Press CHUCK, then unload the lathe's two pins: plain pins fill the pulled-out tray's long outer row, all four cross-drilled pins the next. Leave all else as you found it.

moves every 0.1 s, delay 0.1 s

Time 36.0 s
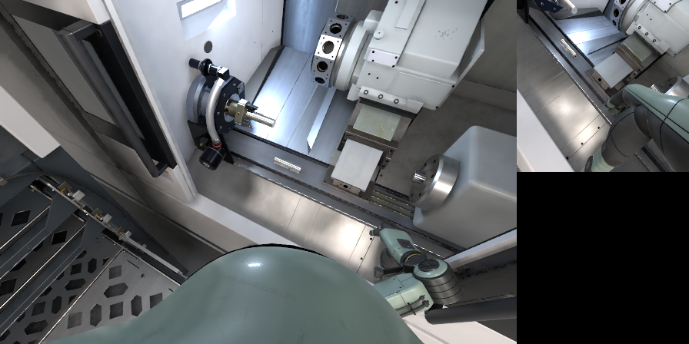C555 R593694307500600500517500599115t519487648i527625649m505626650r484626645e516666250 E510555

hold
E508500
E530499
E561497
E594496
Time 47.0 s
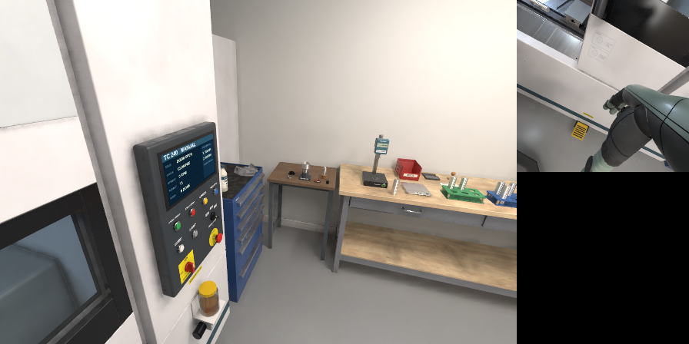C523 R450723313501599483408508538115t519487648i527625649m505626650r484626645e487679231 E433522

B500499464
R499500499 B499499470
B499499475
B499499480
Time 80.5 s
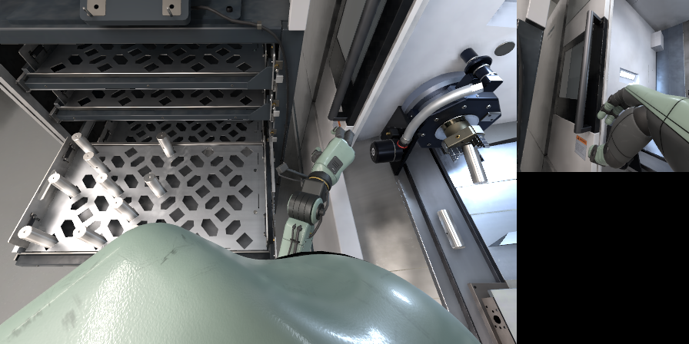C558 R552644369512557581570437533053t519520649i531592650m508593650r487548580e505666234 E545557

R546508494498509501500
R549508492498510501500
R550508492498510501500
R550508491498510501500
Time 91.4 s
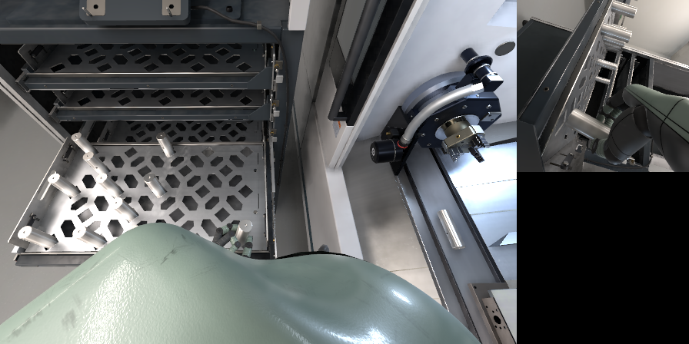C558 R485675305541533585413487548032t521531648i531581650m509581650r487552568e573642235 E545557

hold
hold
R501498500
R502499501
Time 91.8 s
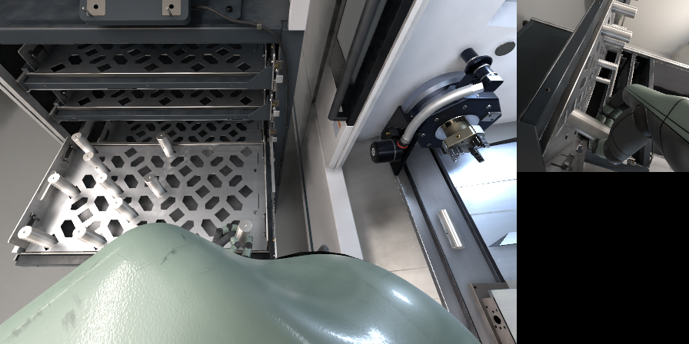C558 R485675305541533585413487548032t521531648i531581650m509581650r487552568e573642235 E545557

R503501502
R503501502
R503501502
R504501502t496527492
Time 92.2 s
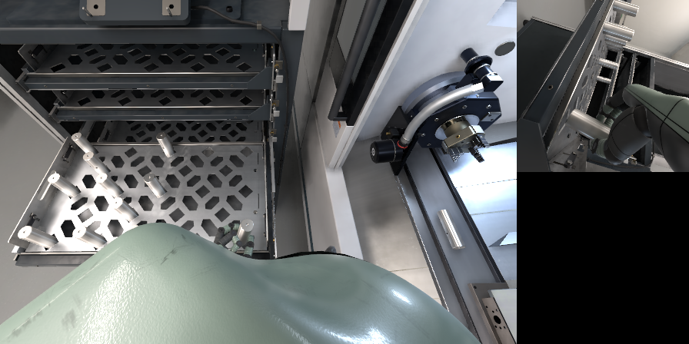C558 R486676306542533585413487548032t521531648i531581650m509581650r487552568e573642230 E545557

R504501501
R505501499
R505501499
R505501500
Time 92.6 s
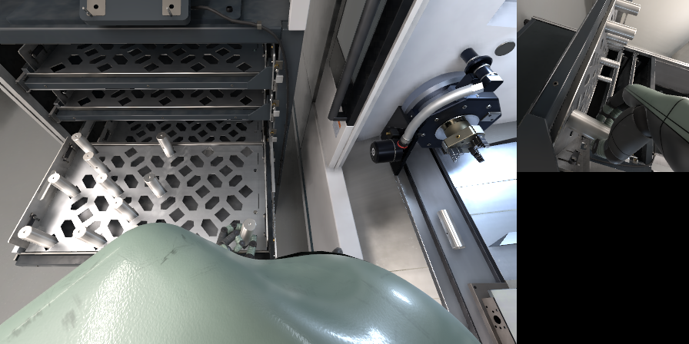C558 R488677307541533585413487548032t520530649i531581650m509581650r487552568e574640226 E545557

R504501500
R502502499
R501503499
R499503500500500498500
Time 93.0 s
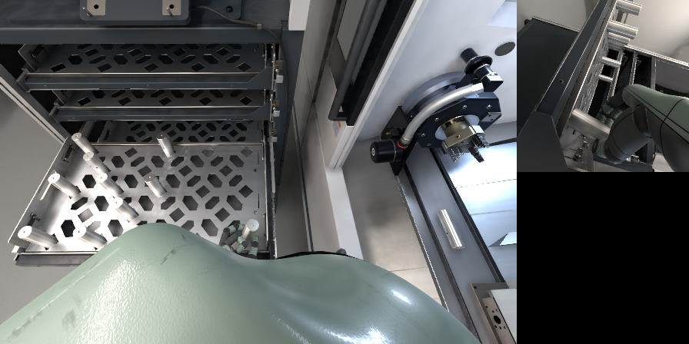C558 R489679307541533585413486548032t520531649i531582650m509582650r487552568e574640224 E545557

R498503500500500496500
R497503499501500495500
R497503499501500495500
R497503499500500495500
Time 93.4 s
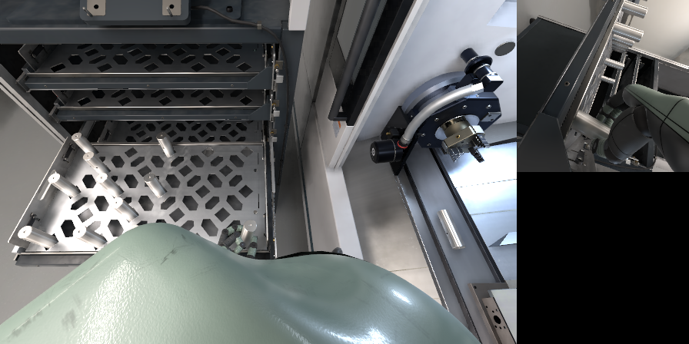C558 R488681307543531585412490547032t520531648i531582650m509582650r487552568e573641227 E545557

R497503499500500495500
R497504499501500496500
R497503499501500496500
R497503499501500495500
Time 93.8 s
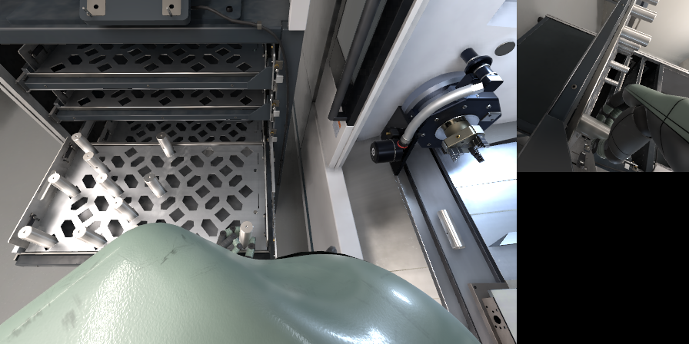C558 R487683307544528585412496547032t520531648i531582650m509582651r487552568e571643230 E545557

R497503500501500496500m499487495
R497504500500500496500
R497503499500500496500
R498503499
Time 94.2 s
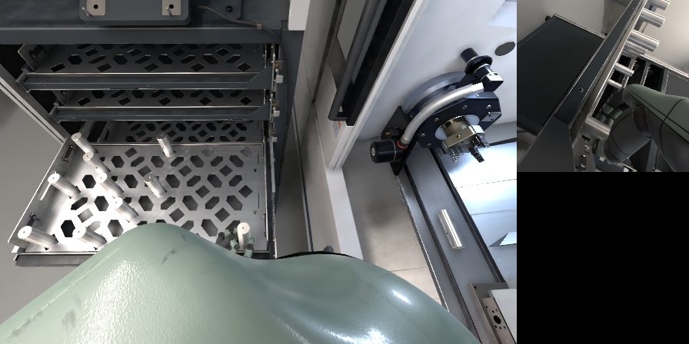C558 R485686306546524585412502547032t520531648i531582650m509582650r487552568e569646233 E545557

R499503500
R500502500
R500501499
hold
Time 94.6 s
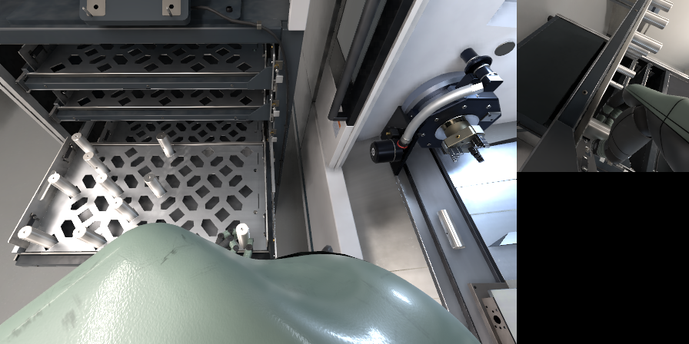C558 R485687307546523585412502547032t519531648i531582650m509582650r487552568e568646233 E545557

hold
R500498500500500500500
hold
Rt499527491m499487495
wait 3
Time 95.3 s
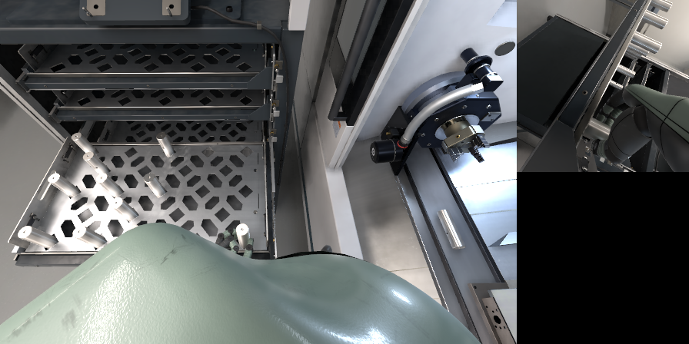C558 R485687306546524585412501547032t519531648i531582650m508582650r487552568e568646233 E545557

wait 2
Rt500525492
R500500500t500512497i499494499m500494498
Rt499500500i500501500m500500501
Rt499500500m500501500
Rt499500500i500501500m500501500
Ri500501500m500501500
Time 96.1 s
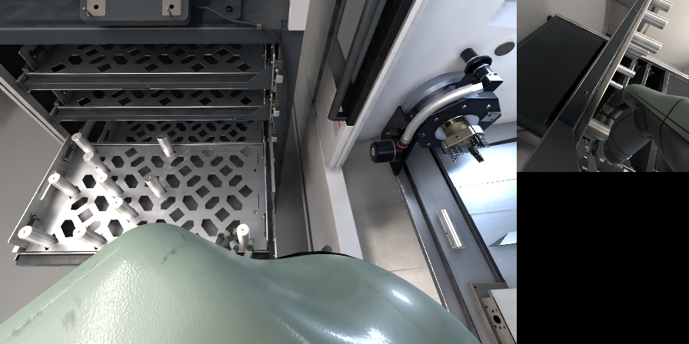C558 R485687307546523586412501547035t519528649i531583650m508583651r487552568e568646234 E545557

Rt500500499i500502500m500502500
Rt499497499i500504500m500504500
hold
Ri500502500m500503500
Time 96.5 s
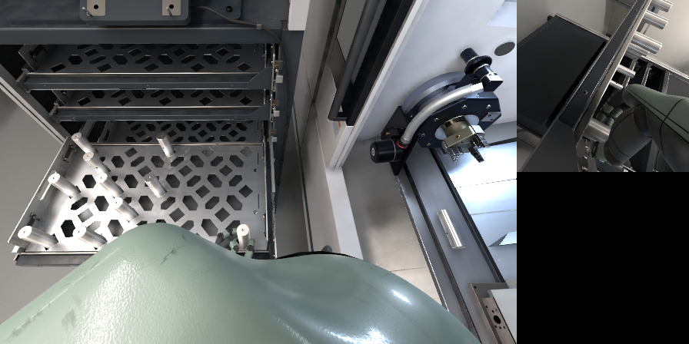C558 R485687307546523586412501547040t519526648i531586650m508586651r487552568e568646233 E545557

Rr500498504
R500494500t501497501i500503500m500504500r500497507
R500485500t501495501i500505500m500505499r500497508
R500474500r500499507
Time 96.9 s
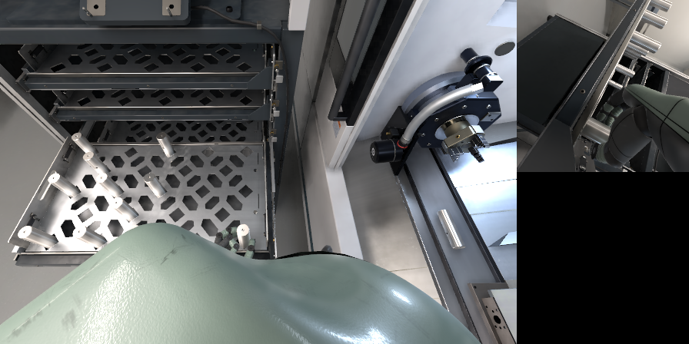C558 R485685307546523586412502547046t519524648i531588650m508589651r487549573e568646233 E545557

R500463500500501499500r500500505
R501459501
R503461502500502501500r500500502
R506469505500506503500
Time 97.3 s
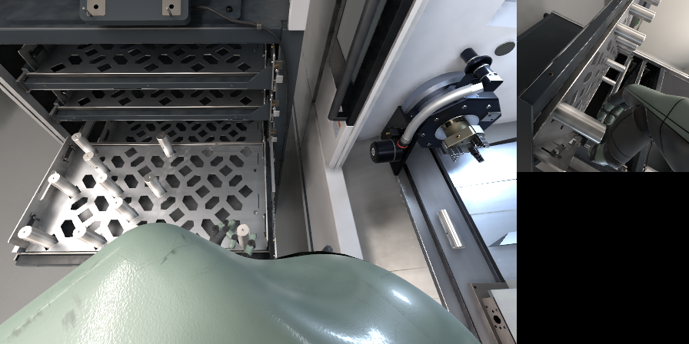C558 R486667307548524585413502549053t519520649i531592650m508592650r487549579e570644232 E545557

R510478510501511505500
R514486513501514506500
R517491514501516507500
R519494515501517507500
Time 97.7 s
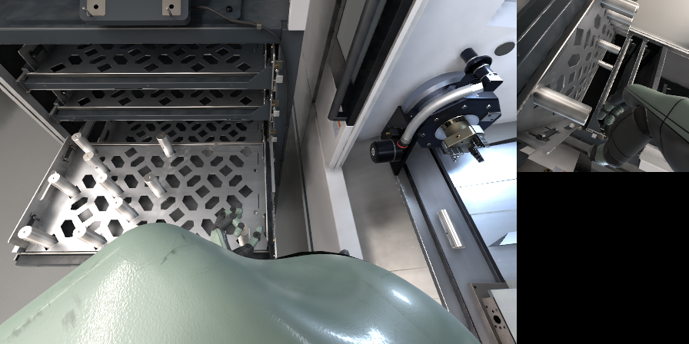C558 R491661311559528576422495562053t519520649i531592650m508592650r487549580e565647225 E545557

R520496516501517508500
R521498516501517508500
R522499516501517508500
R523499516502517508500
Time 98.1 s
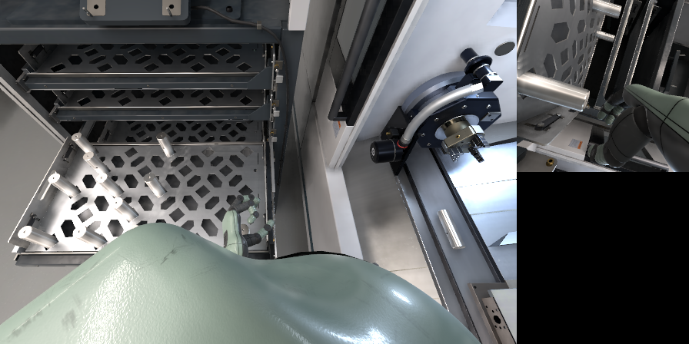C558 R502659318574537556445486582053t519520649i531592650m508592650r487549580e548654214 E545557

R525500516502516508500
R527501516502516508500
R528501515503516508500
R530502515503516508500
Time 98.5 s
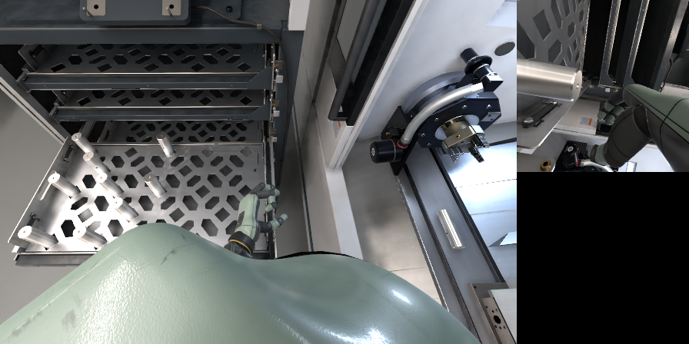C558 R513660324580544540466479592053t519520649i531592650m508592650r487549580e537657211 E545557

R532503515503517508500
R534503515503516509500
R536504514503516509500
R538504513504516509500
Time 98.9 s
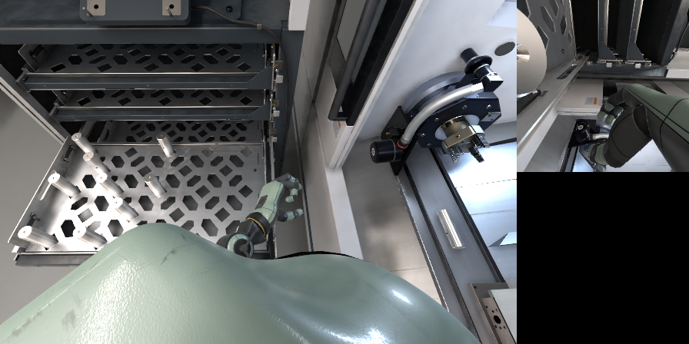C558 R530662330581555519497472596053t519520649i531592650m508592650r487549580e519662214 E545557

R540505512504515509500
R543505511505515509500
R544506509505515509500
R546506507505515510500
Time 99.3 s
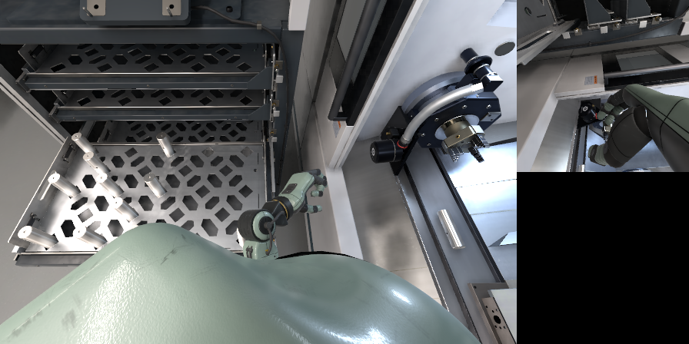C558 R546664334576565506521468592053t519520649i531592650m508592650r487549580e511664220 E545557

R548507504506515510500
R550507502506515509500
R551508500506514509500
R552508497507514510500
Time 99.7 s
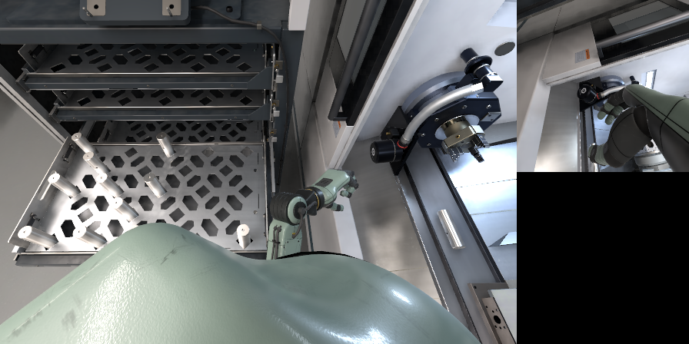C558 R567667335565576495546466582053t519520649i531592650m508592650r487549580e506666231 E545557

R553509494508514510500
R554509492508514509500
R554510491508513509500
R553511489508513509500
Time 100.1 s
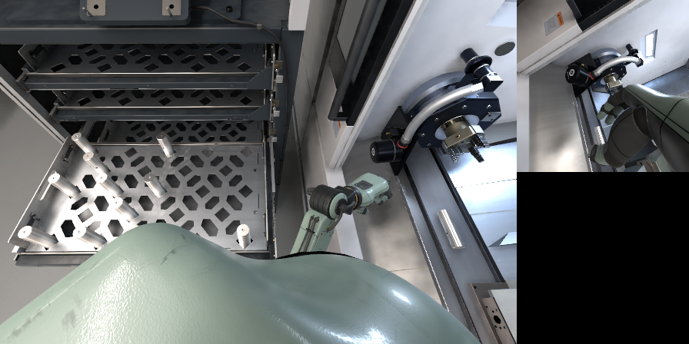C558 R590672332551586492567467566053t519520649i531592650m508592650r487549580e508666242 E545557

R553512488509513509500
R553512487509512509500
R553512486509511509500
R553512486509511509500
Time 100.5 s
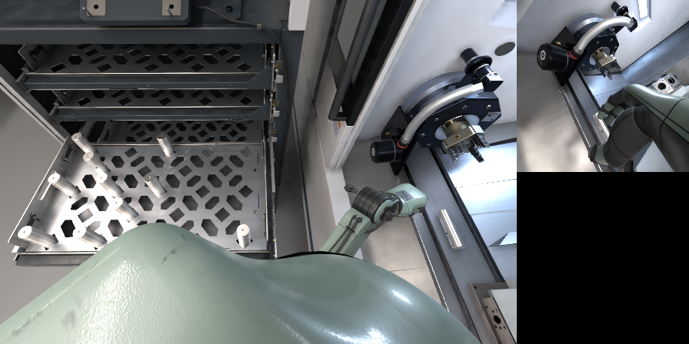C558 R613677327536593495582471548053t519520649i531592650m508592650r487549580e515666251 E545557

R553513486509511509500
R552513485509511509500
R552513484509511509500
R552512483510511509500
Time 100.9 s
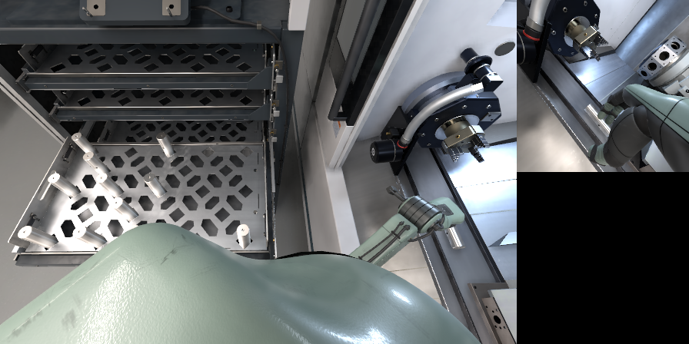C558 R635683321521598503593479530053t519520649i531592650m508592650r487549580e529663258 E545557

R552512483510511509500
R551512482510511509500
R549512482510510509500
R543512486509509508500
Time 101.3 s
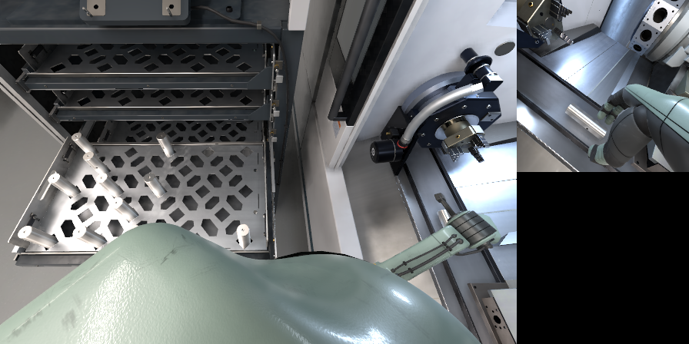C558 R658688314508598516599490513053t519520649i531592650m508592650r487549580e546657261 E545557

R536513491508509507500
R524513498506506504500
R513513505503503502500
R504510507501502500500
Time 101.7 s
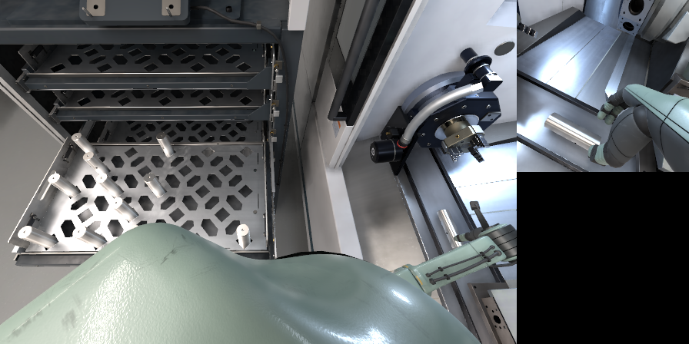C558 R672694312500597526600500502053t519520649i531592650m508592650r487549580e561648262 E545557

R500505505
hold
hold
R499501501
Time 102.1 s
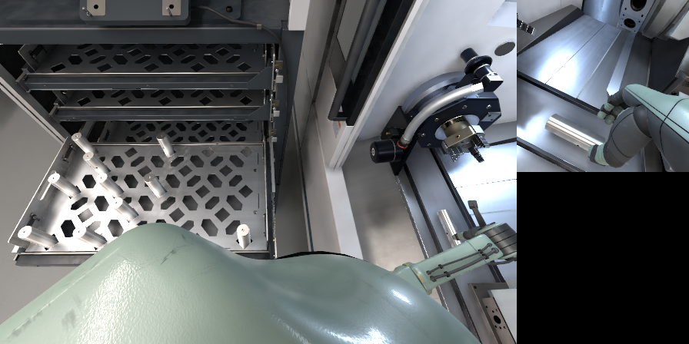C558 R672695313501597526600499501053t519520649i531592650m508592650r487549580e561648263 E545557

R498505504500500501500
R497509507
R498510509
R499510510
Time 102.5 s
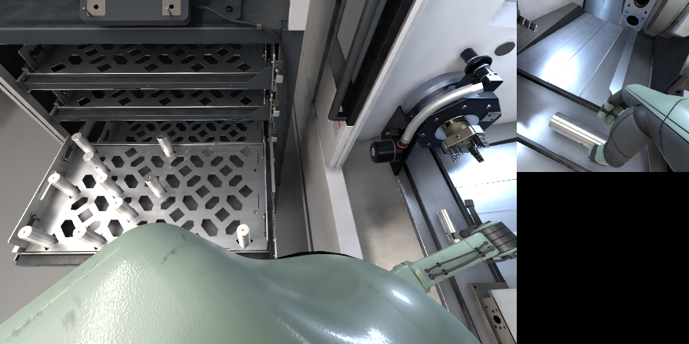C558 R671699316500597526600500501053t519520649i531592650m508592650r487549580e561648264 E545557

R500514514
R500519518501500500500t500502500i499498500m500498500
R500518518t500506500i499494500m500495500
R499515515500500500500t500509500i500491500m500492500
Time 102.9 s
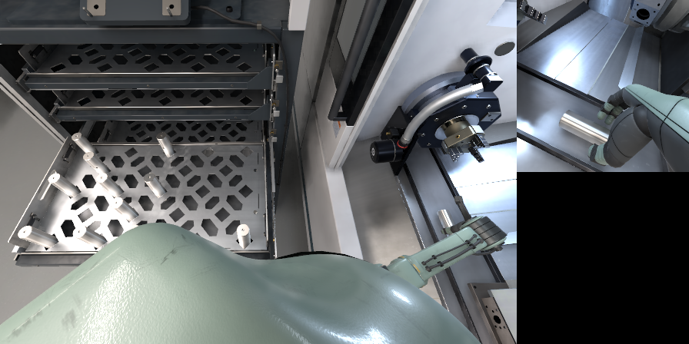C558 R671705322499596526600500501051t520521649i531591650m508592650r487549580e562647266 E545557

R500510510t500511500i500489500m500490500
R500505505t500511500i500489500m500489500
R499502502t500503500i500499500m500496500
Rt501509497i499495498m500498498r500500498
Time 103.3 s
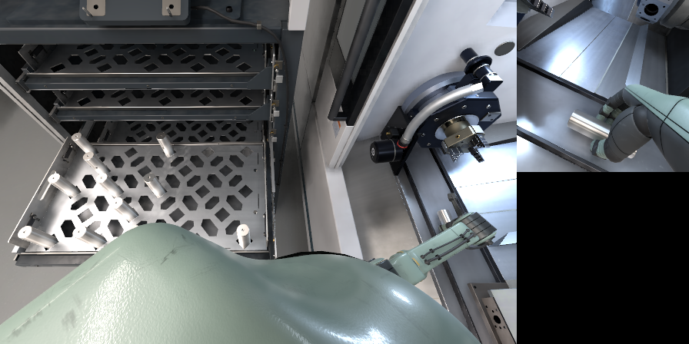C558 R671708326500597526600500501034t519529650i531582651m508582651r487549580e564645269 E545557

Rt502519494i498490497m499494497r500500496
Rt503526491i498485495m499489495
Rr500500496
Rt503525493i499483496m500487496r500500497
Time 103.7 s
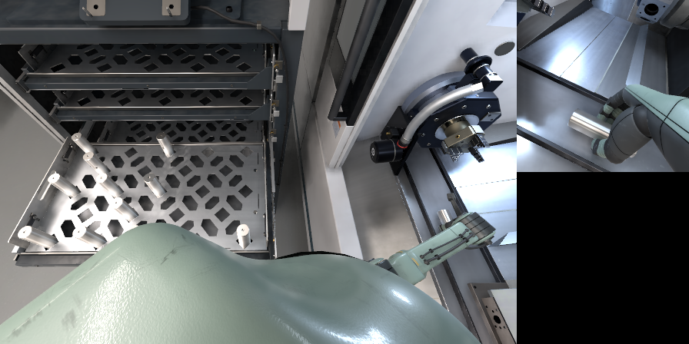C558 R671709325500597526600500501031t519532648i530583650m508582649r487549576e564645269 E545557

Rr500500497
Rr500501497
Rt503526492m499488496r500501497
R499498501
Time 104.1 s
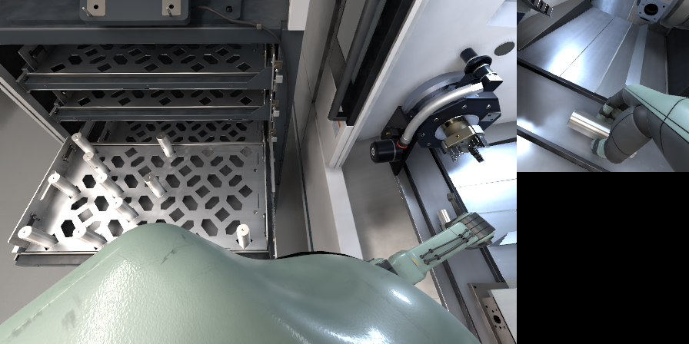C558 R671709325500597526600500500031t519532648i531582650m508581649r487549572e564645269 E545557

R499495501r500501497
R500491501
R500486501
R497475502500499498500r500501498
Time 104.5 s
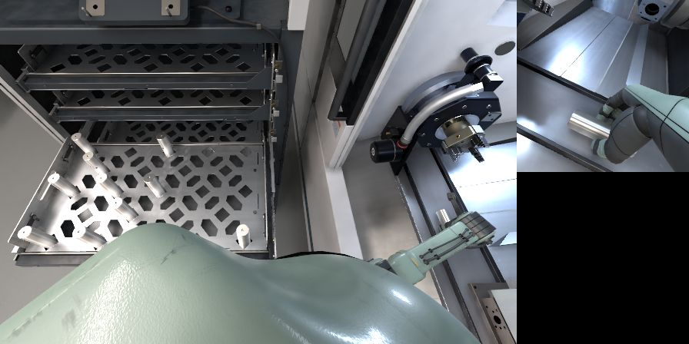C558 R670708325499597526600501501031t519531648i531582650m508582650r487550569e563645268 E545557

R490466504499497497500
R476463509496494494500
R463468514494491492500
R453475517493489490500
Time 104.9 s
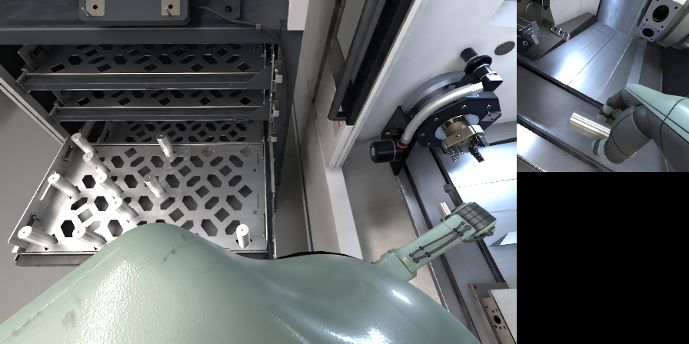C558 R663696328504597522600494507031t518531648i531582650m508582650r487551567e557649268 E545557

R449478516493489489500
R448479514493489490500
R448479512493489490500
R447480511493489490500
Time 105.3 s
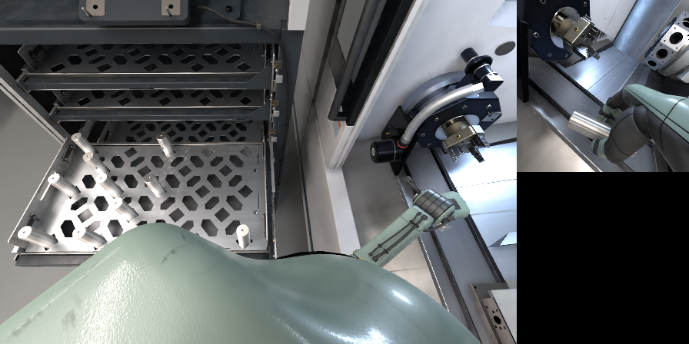C558 R639687335519597513594478527031t519531648i531581650m508581650r487551567e535660263 E545557

R447480510494489490500
R446480509494489490500
R446480507494489491500
R447480507494489491500
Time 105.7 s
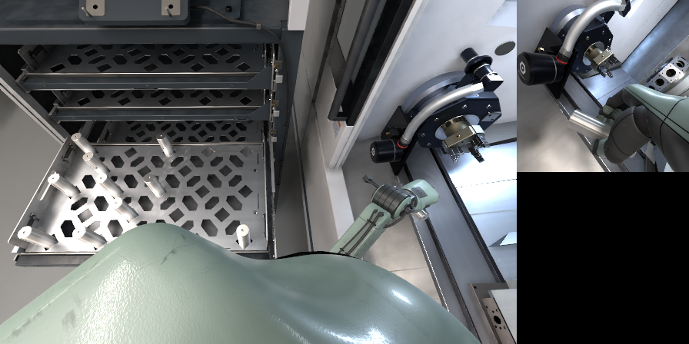C558 R619681338530595508586469541031t519531648i531581650m508581650r487551567e524664258 E545557

R447480507495488490500
R447480507495488491500
R447480506495488491500
R447480506495488490500
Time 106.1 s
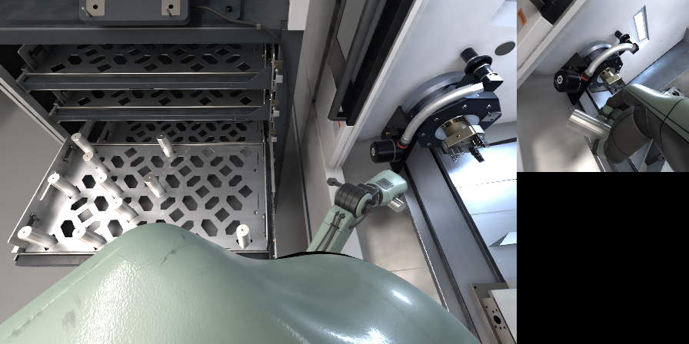C558 R594673341544589508570461560031t520530649i531581650m508581650r487551567e510666246 E545557

R447481505495487491500
R447480504495487491500
R447480503495487491500
R446481502495486491500
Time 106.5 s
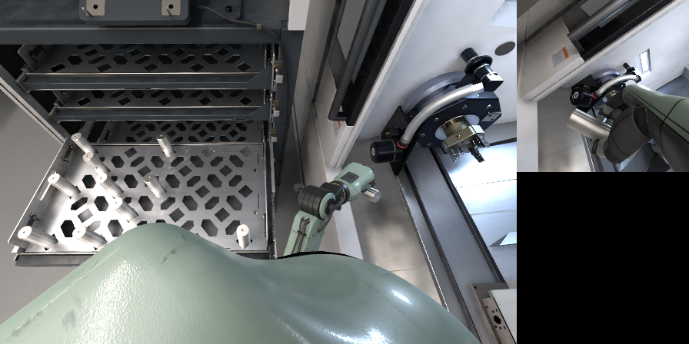C558 R574667343554584510553457573031t520530649i531581650m508580649r487551567e506666239 E545557

R447481501496486490500
R447481499496486490500
R447481498496487490500
R446483497496486490500
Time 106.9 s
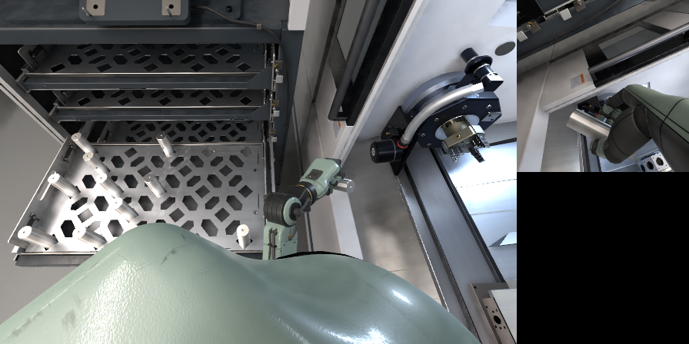C558 R549658343565574518527456585031t521530649i532581650m508580649r487551567e507666228 E545557

R446484496496486491500
R448486494496486491500
R449488493496486490500
R449491492496486490500m500491496
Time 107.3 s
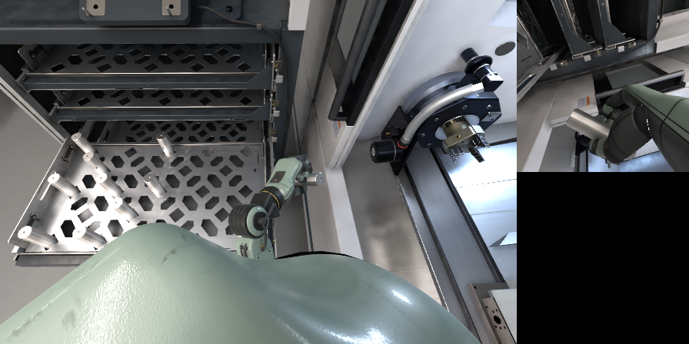C558 R526653341570565528502458591031t522530649i532581650m508580649r487551567e513665224 E545557

R449493493496485490500
R449498492496485490500
R449501491496486489500
R450506491496486489500
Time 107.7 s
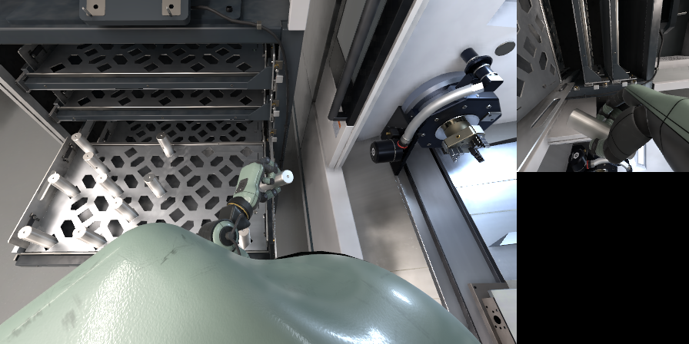C558 R504652338573555541476465591031t522530649i532581650m509580649r487551567e519665225 E545557

R450509491495485489500t499528492
R450513489495486489500
R451516488496486489500
R453520488496486489500
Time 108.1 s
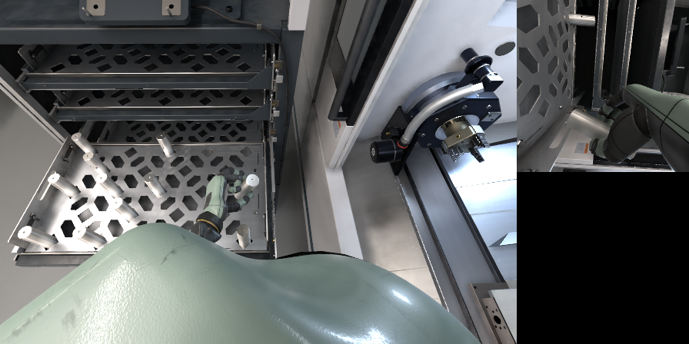C558 R485657335572547551455475586031t522530649i532581650m509580649r487551567e522665228 E545557

R457523487496487489500
R465524488497490491500
R473524490498492493500t498528491m499491497
R484521494499495496500
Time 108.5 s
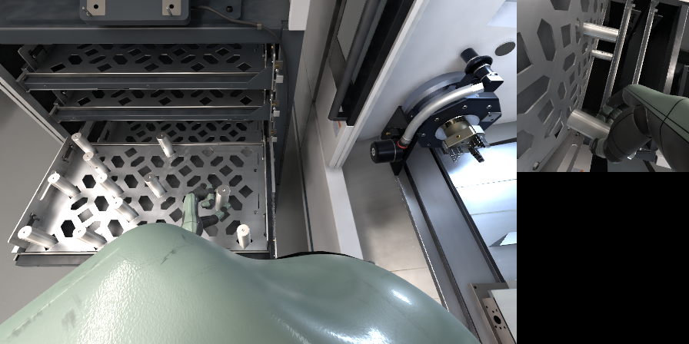C558 R468668330569539562438487577031t522530649i532581650m509580649r487551567e523665233 E545557

R493516497499497498500
R497509498
hold
hold
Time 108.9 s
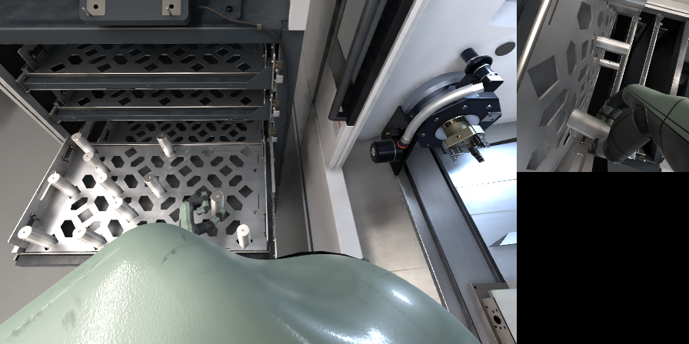C558 R464674329567537564435490575031t522531649i532581650m508580649r487551567e523665233 E545557

hold
Rt497527491
hold
hold
R500497499
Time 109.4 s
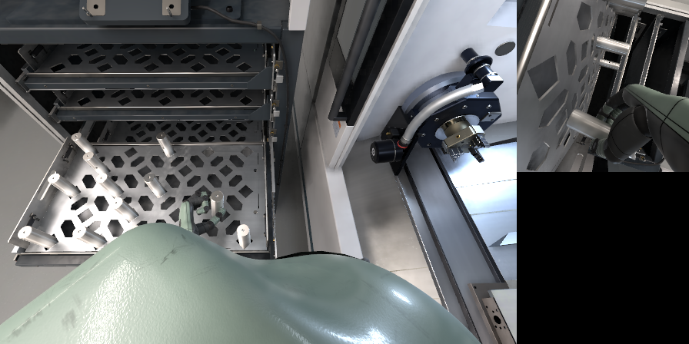C558 R464674329567537564435490575031t521531649i532581650m508580649r487551567e523665233 E545557

hold
hold
hold
R501499499
R502501499
